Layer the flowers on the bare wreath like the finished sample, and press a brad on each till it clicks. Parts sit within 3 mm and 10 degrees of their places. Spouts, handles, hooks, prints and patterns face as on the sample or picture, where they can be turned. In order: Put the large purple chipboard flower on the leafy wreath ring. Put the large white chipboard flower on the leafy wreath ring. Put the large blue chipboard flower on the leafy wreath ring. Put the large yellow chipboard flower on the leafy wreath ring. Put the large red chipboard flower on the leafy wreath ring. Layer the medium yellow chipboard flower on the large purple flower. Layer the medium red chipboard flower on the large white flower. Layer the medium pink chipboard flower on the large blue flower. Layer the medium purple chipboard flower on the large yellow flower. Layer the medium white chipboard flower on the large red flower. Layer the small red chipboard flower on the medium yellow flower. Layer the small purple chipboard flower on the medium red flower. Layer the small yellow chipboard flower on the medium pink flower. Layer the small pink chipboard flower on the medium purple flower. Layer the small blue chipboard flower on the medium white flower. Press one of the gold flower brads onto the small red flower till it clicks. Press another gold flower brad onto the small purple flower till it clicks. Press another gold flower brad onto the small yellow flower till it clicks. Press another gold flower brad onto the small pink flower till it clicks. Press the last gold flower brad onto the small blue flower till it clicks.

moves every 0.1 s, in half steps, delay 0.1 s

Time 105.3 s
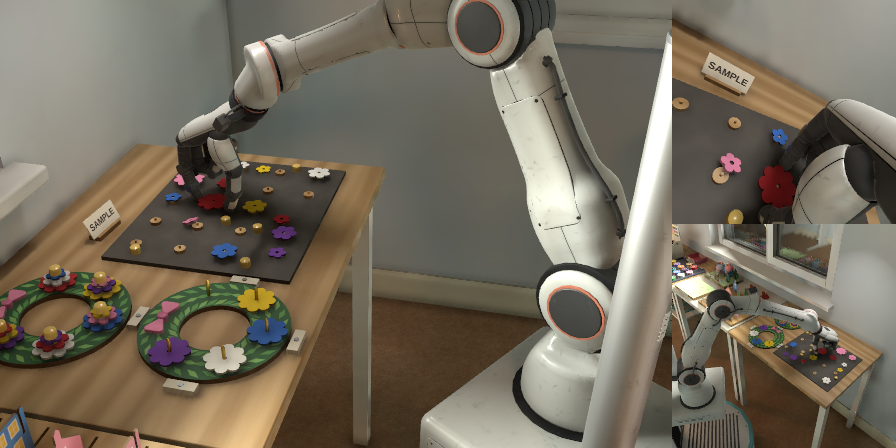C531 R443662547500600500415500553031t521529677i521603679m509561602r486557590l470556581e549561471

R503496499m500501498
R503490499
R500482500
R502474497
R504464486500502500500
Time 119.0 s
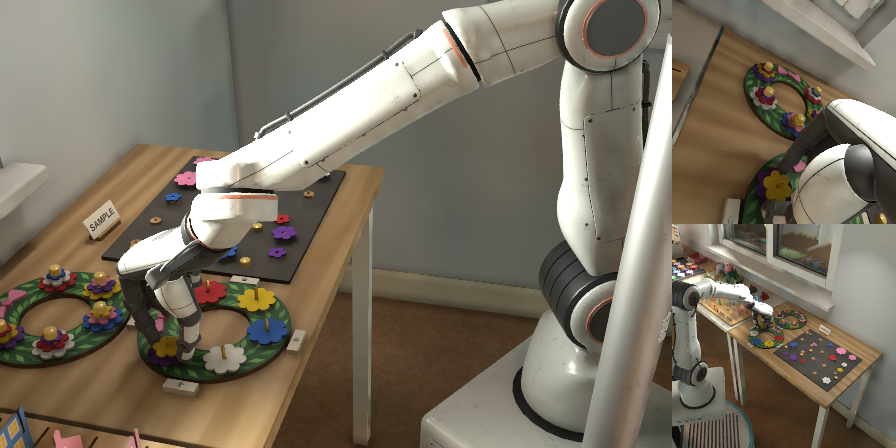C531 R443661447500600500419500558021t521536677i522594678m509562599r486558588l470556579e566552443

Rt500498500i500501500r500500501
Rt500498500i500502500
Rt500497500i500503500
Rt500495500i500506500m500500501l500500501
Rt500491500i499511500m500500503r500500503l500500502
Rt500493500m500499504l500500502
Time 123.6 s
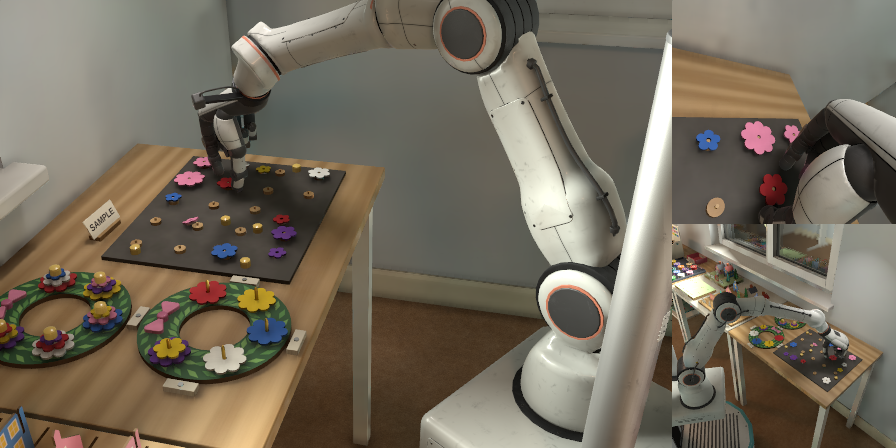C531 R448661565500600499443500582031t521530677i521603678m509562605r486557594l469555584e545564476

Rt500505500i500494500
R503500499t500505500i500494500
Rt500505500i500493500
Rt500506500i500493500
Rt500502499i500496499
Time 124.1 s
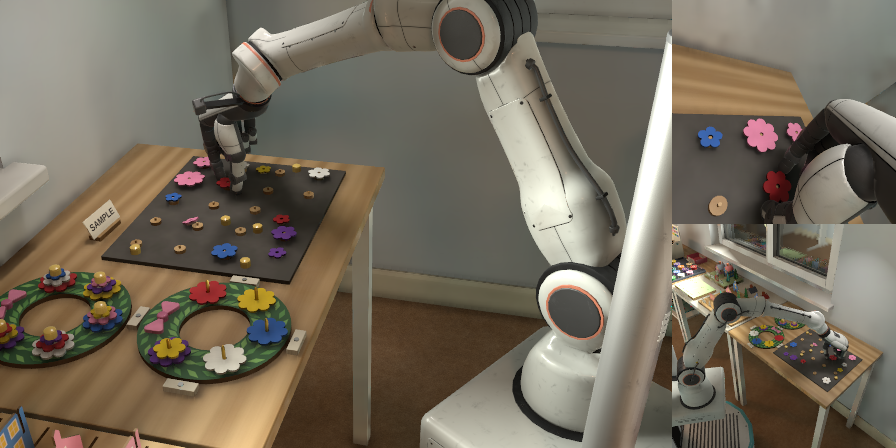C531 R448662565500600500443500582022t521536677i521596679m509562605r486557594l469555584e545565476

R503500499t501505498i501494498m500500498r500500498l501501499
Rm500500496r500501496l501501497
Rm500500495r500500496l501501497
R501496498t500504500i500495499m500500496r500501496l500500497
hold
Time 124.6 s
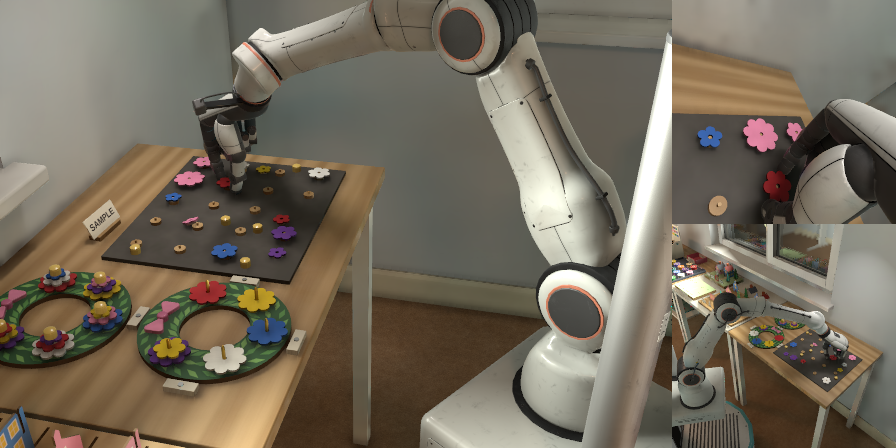C531 R448662565500600500443500582021t521536676i522595678m509562602r486557590l470556582e545565476

R503492499
R503486499
R502478497
R504470481
R506466462m500500498r500500499l501501499
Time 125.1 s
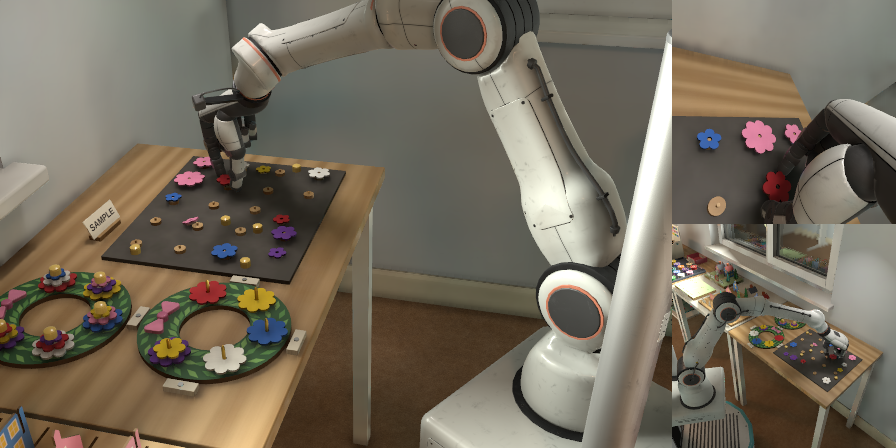C531 R448660565500600500443500582021t521536677i521594678m509562600r486558588l469556580e546564475

R510466434501496498500
R512472412501494498500
R513478401500492500500
R515484395498490499500
R516488393498490499500
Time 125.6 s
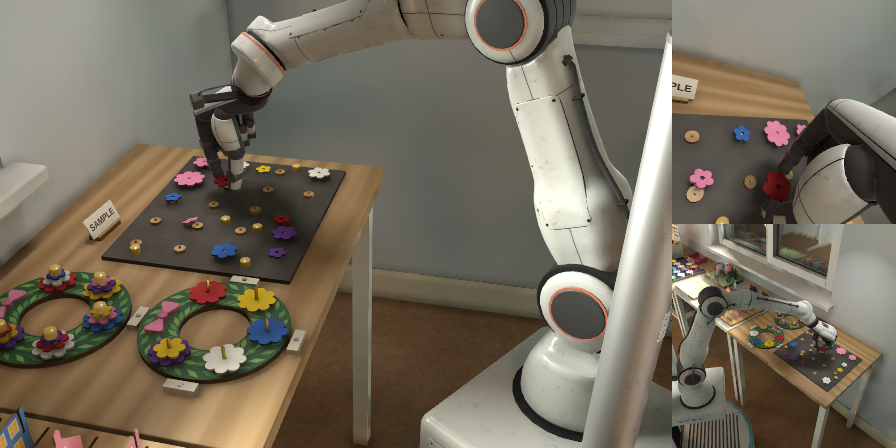C531 R450652546500600501440499580021t521536677i521594678m510562598r486558587l470557579e554557464

R515490395498490499500
R516490393498490499500
R515492395497490498500
R515494395497490498500
R514496392496490500500
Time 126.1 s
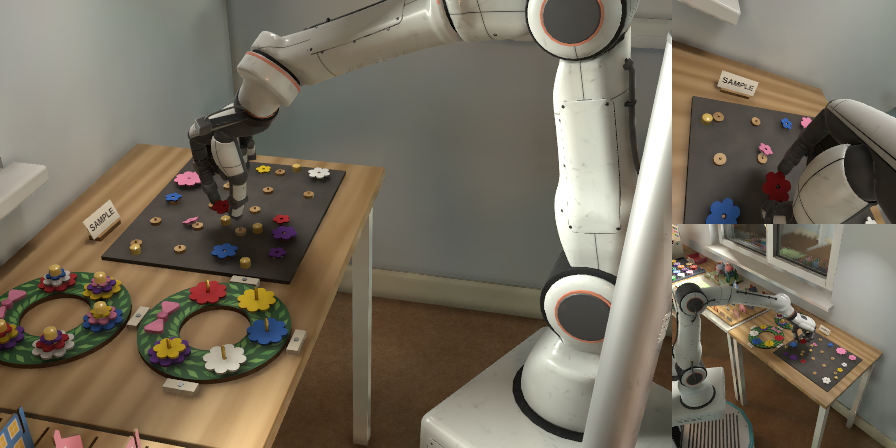C531 R453649518500600501433499575021t521536677i521594678m510562598r486558587l470557579e567552451

R514496392497490501500
R516498393498488499500
R516500393497488498500
R514500392497490498500
R513502394497490498500
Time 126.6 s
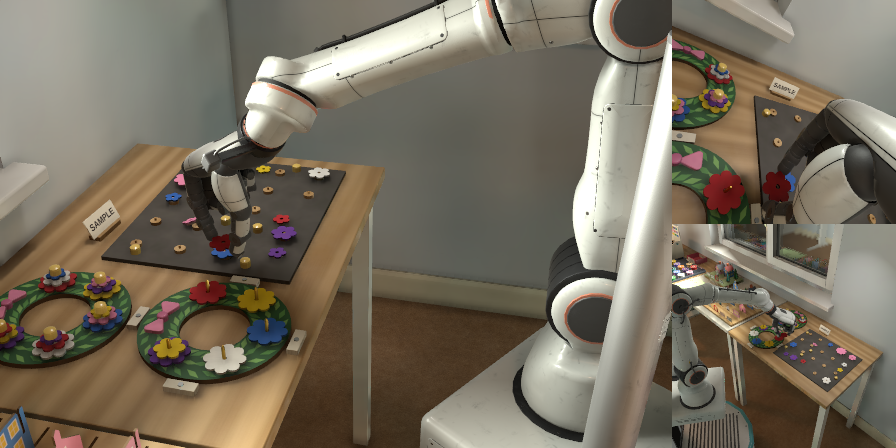C531 R457649489499600501426499568021t521536677i521594678m510562598r486558587l470557579e580551445

R515504395497490498500
R515504395496490500500
R513506394497490501500
R511508405498492499500
R510512420497492498500
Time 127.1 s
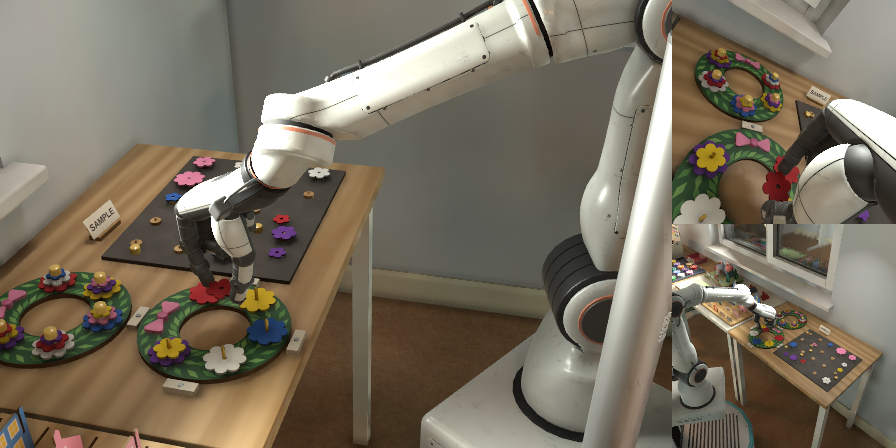C531 R460650460499600501421499561021t521536677i521594678m510562598r486558587l470557579e588551444

R509514445
R507512465
R503508483
hold
hold
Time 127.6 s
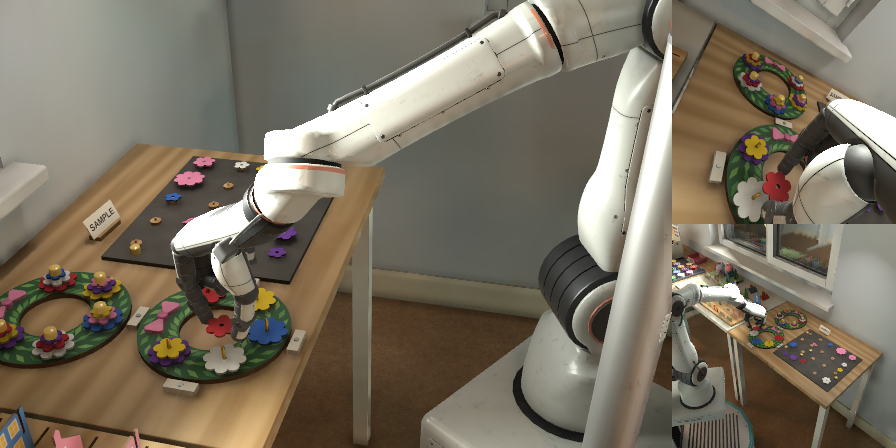C531 R462653447500600501419500559021t521536677i521594678m510562598r486558587l470557579e587551445

hold
R501500494
R504500486
R505502484
R504504486
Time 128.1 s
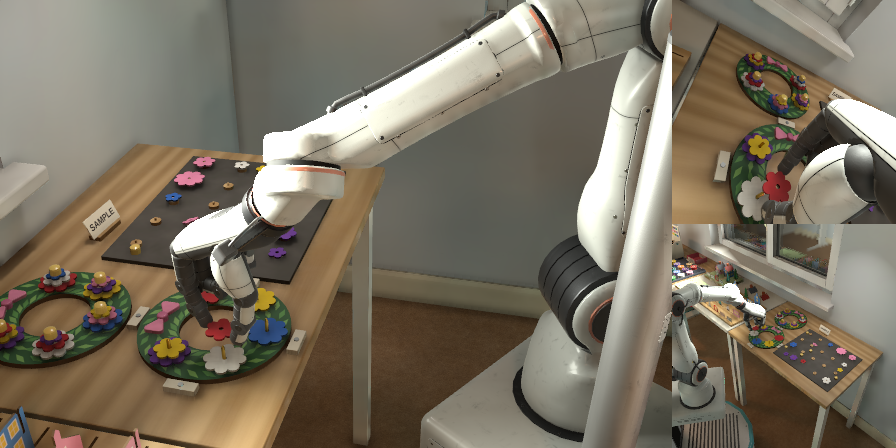C531 R462653445500600500419500558021t521536677i521594678m510562598r486558587l470557579e587551445

R502506492
R500506496
R501506498
R502506501
R502508501
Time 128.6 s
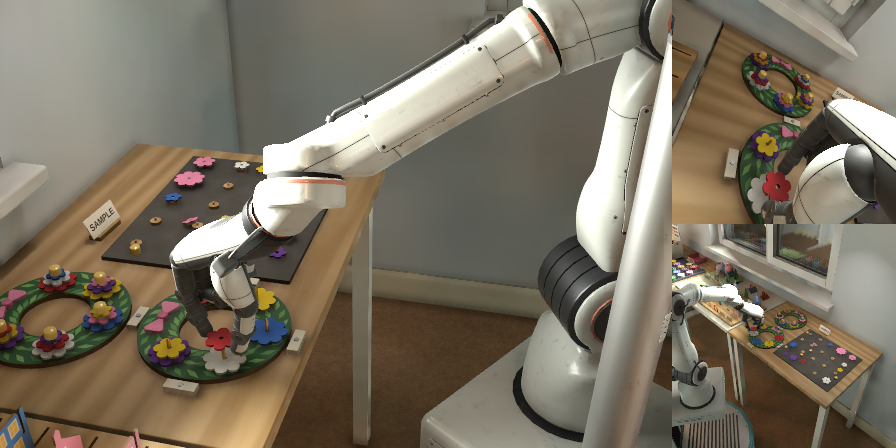C531 R462655443500600500419500558021t521536677i521594678m510562598r486558587l470557579e586551445

R502512501
R502516501
R502518501
R502518501
R502514501
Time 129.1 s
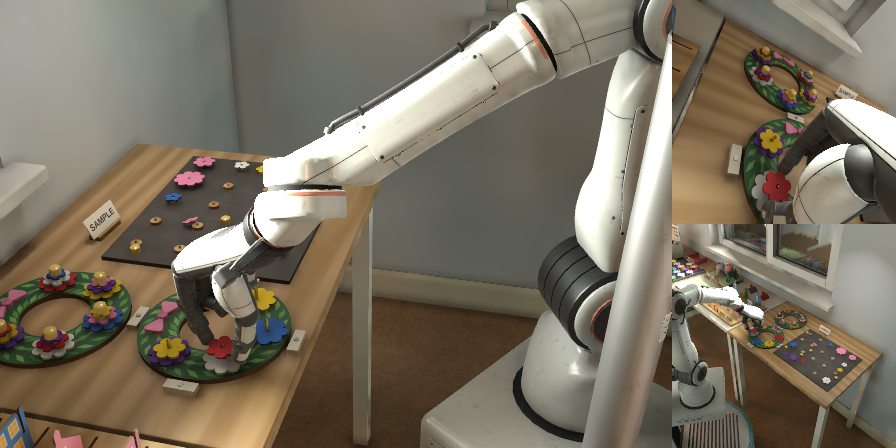C531 R462659443500600500419500558021t521536677i521594678m510562598r486558587l470557579e585551445

R502506501
hold
hold
Rt500503500i500498500
Rt500499500i500499500
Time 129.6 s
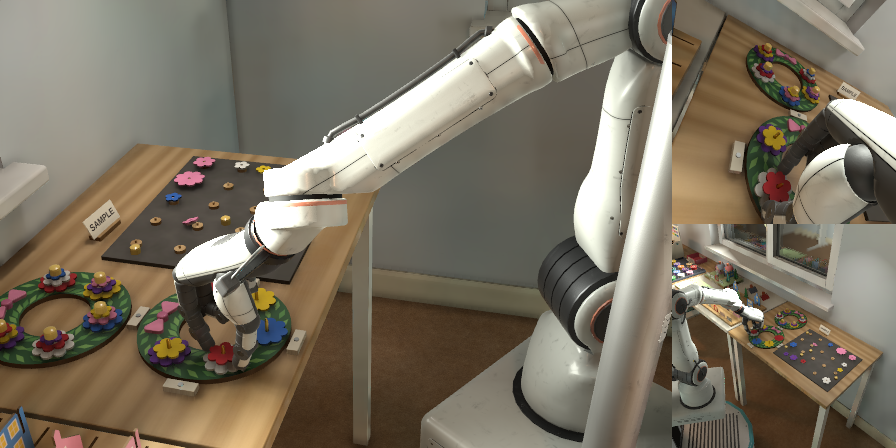C531 R462661443500600500419500558021t521536677i521594678m510562598r486558587l470557579e584551445

Ri500501500
Rt500498500i500502500
Rt500498500i500503500
Rt500497500i500503500
Rt500493500i500508500m500500503r500500502l500499502
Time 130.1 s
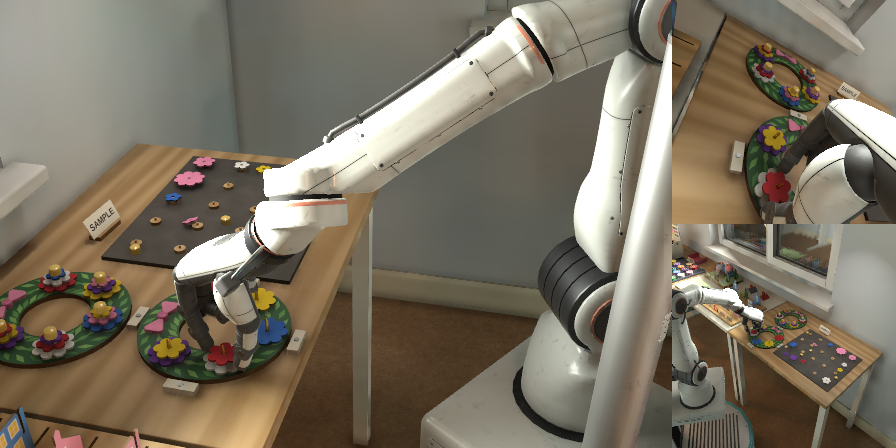C531 R462661443500600500419500558025t521534677i521597679m510562598r486558587l470557579e584551445

Rt501492499i500510499m500499504r500500503
Rm499499505r500499504l500500502
Ri500504500m499500504r500500503l500500502
Rm499501503r500500503l501500502
Rl501500502
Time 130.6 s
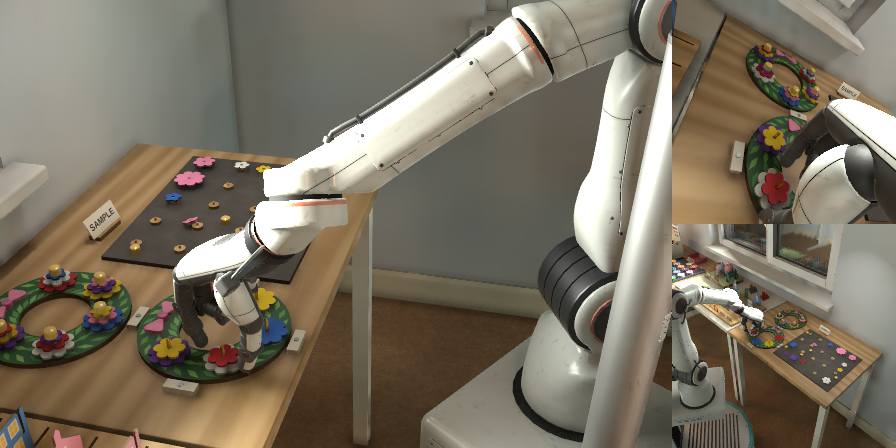C531 R462661443500600500419500558038t521525676i521607678m509561603r486557591l469556582e584551445

R501494503m500500501l501500502
R500486504
R498480520m500500501l500499501
R493480540
R489480563r500500501
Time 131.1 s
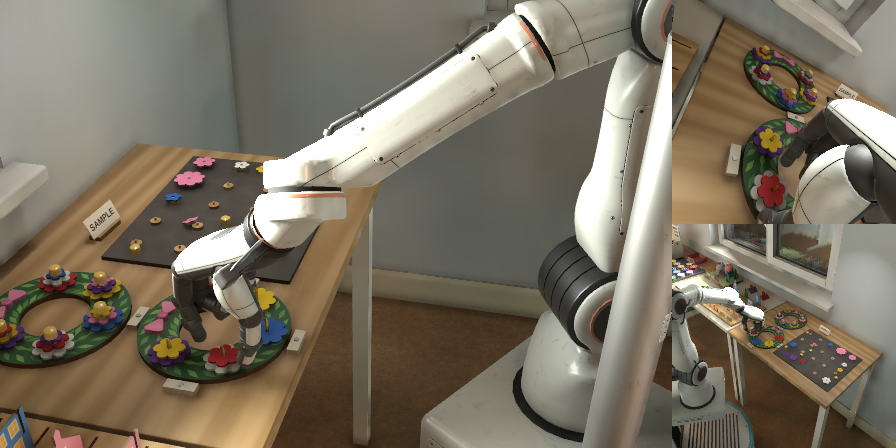C531 R462659444500600500419500558039t522525676i521608678m509562605r486558593l470556584e585551445

R484482583
R481484600
R481488605
R480490606502500501500
R480490606
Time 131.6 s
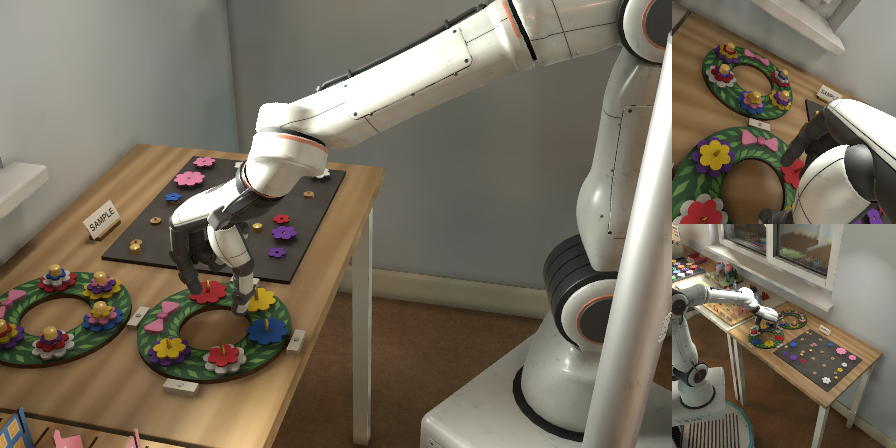C531 R457654470501600499419501558039t522525676i521608678m508562605r486557594l469555585e581551444

R479492608
R481494605
R480496606
R480496606
R480496609
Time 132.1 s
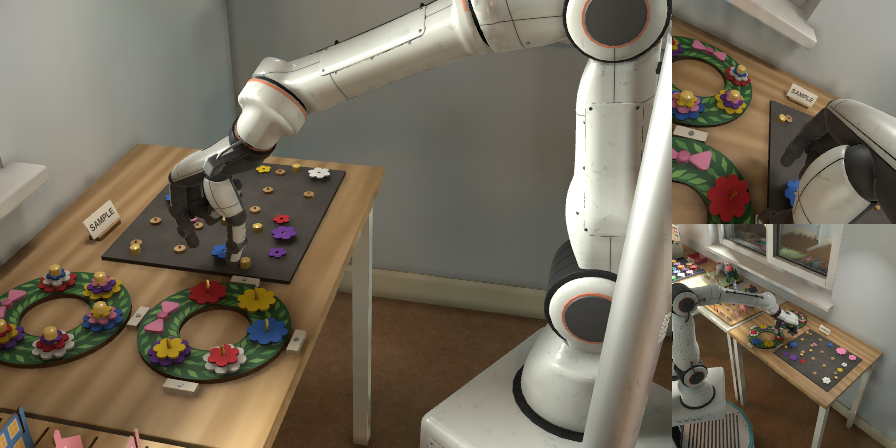C531 R451653495500600499418501558039t522525676i521608678m508562605r486557594l469555585e572551448

R479496608
R480498606503498502500
R480498606
R481498605502500501500
R480500606
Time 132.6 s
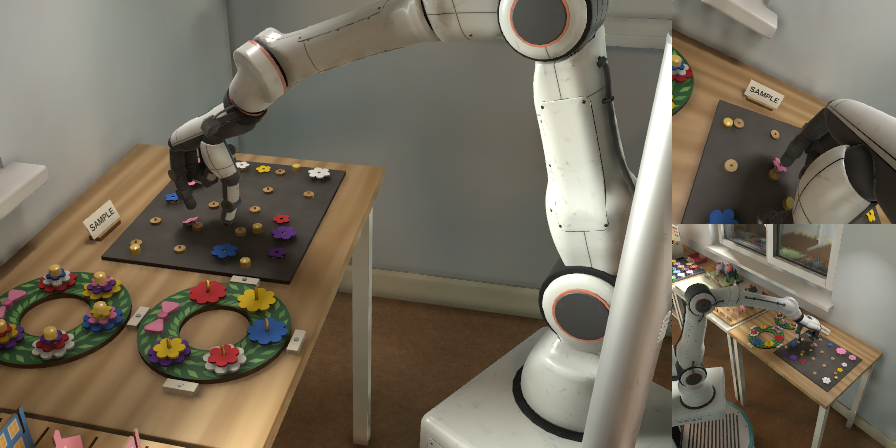C531 R446653525500600499418501557039t522525676i521608678m508562605r486557594l469555585e559555458

R479500604
R479500604
R479500604
R478502605
R479504604
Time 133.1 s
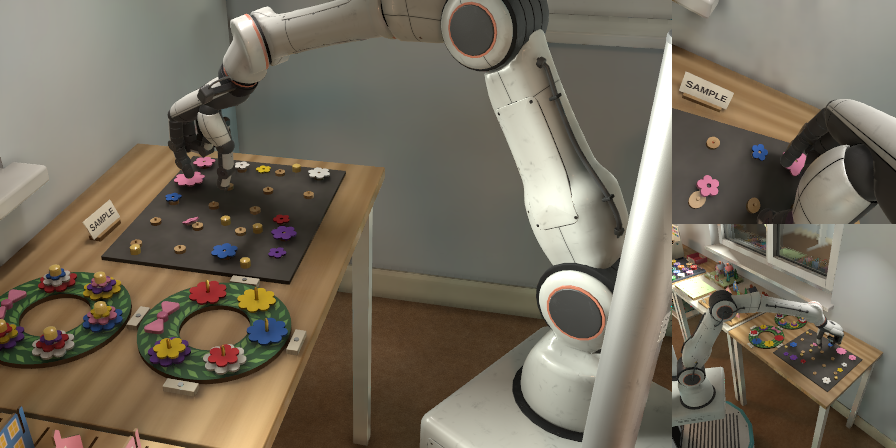C531 R440653554501600499418501557039t522525676i521608678m508562605r486557594l469555585e546564474

R480506606
R481506596
R483508585
R486510568
R491512543
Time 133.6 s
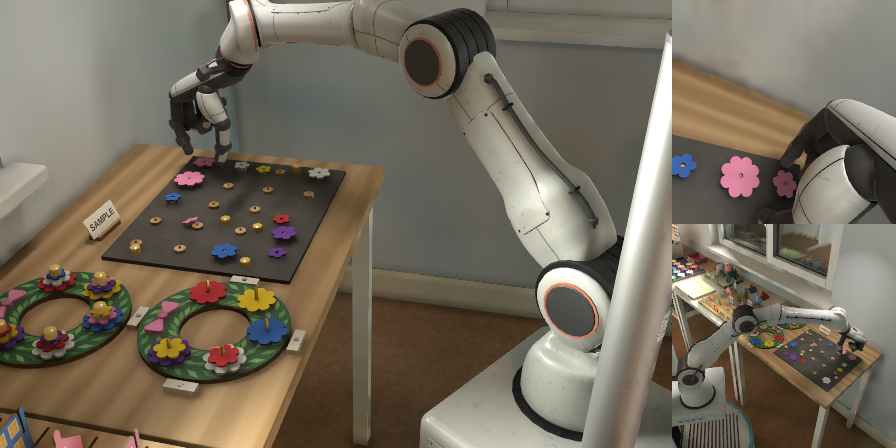C531 R434655581501600499418501557039t522525676i521608678m508562605r486557594l469555585e535580492

R494506522
R496502507
hold
hold
hold
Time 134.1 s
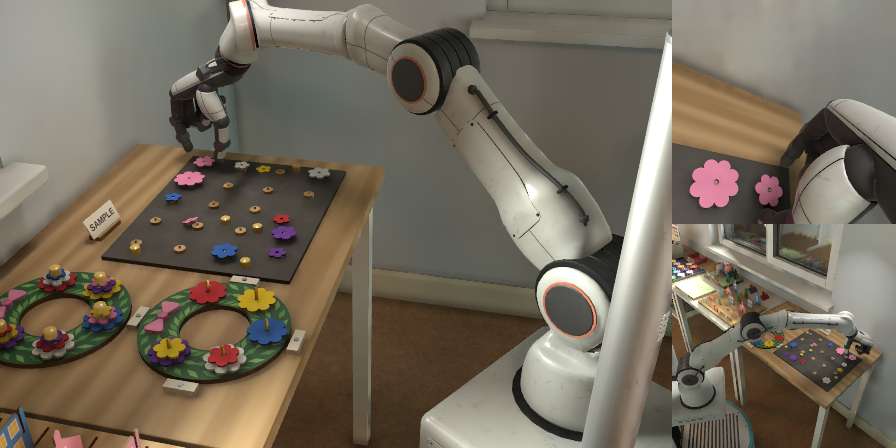C531 R433657587500600499418501557039t522525676i521608678m508562605r486557594l469555585e533586497

hold
R501508498t500503501i500496500
R499520497t500505501i500494500
R499526497t500505500i500494500
R501520498t500506500i500494500
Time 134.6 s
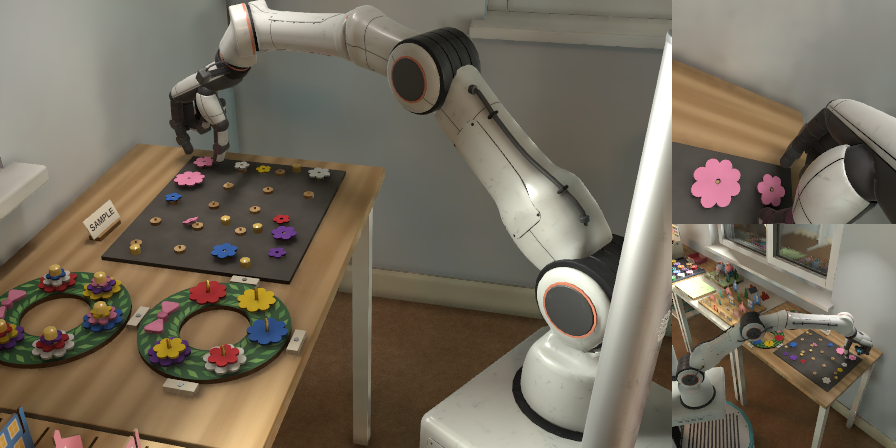C531 R433659587500600500418500557035t522527677i522605678m508562605r486557594l469555585e533586496

R503510499t500506500i500494500
Ri500494500
Rt500505500i500493500
Rt500506499i500493499
Ri500492499
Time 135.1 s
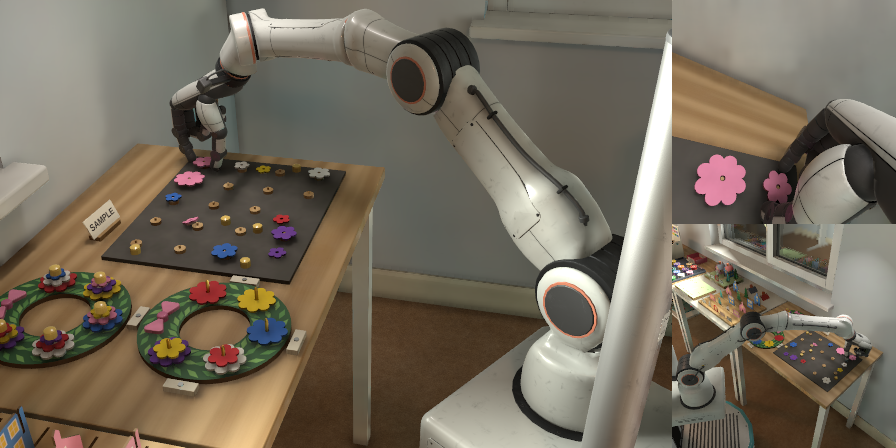C531 R432662587500600500418500557024t522535677i522599679m509562605r486557594l469555585e533586496

Rt500500499i500492499
Rt500502499i500496499r500500499
R503498499t500503500i500496499m500500497r500500497l501501497
Rt500505500m500500496r500500496
Rm500500495r500500496l501501496
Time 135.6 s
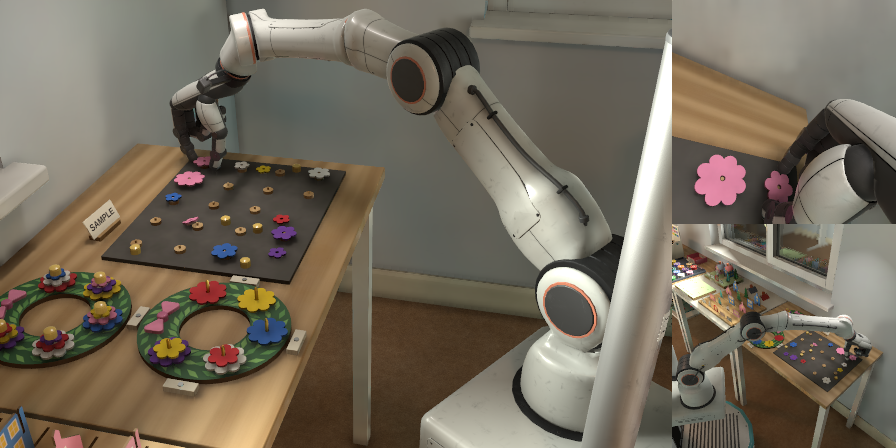C531 R432662587500600500418500557021t522536676i522595678m509562605r486557593l470555584e533586496

R501496498t500504499m500500496r500501496
R501492498
R501484498
R502476497
R508470482
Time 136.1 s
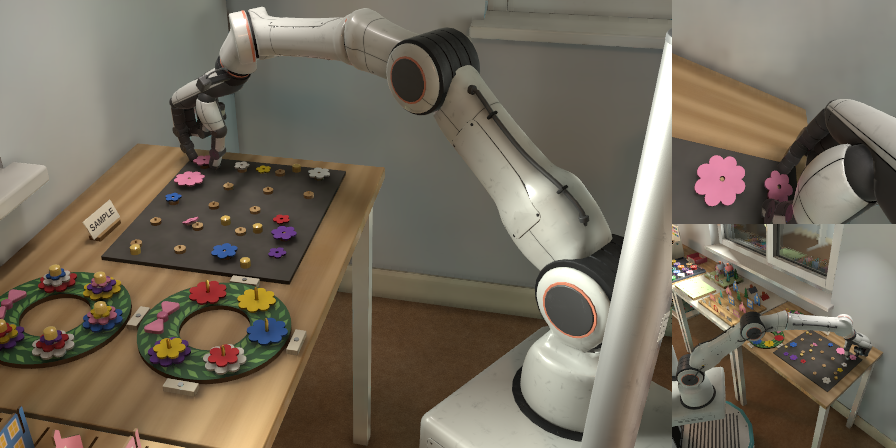C531 R432661587500600500418500557021t522537677i522595678m509562599r486558588l470556580e533586496

R515466462
R523464437500502500500
R530470416500506500500
R536476403500508500500
R535482400499508497500
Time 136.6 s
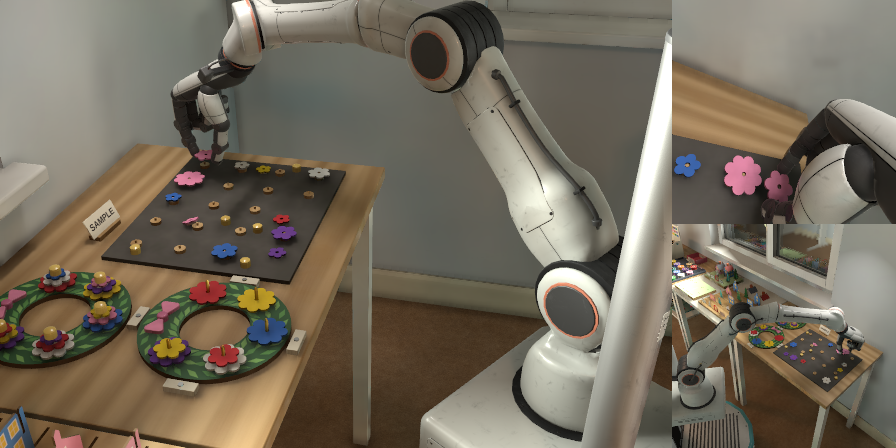C531 R437653574499600500419499559021t522537677i522595678m509562599r486558588l470556580e540573486

R535486400499508497500
R536488398498508499500
R535490396498508499500
R535490396498508496500
R536492398498508496500
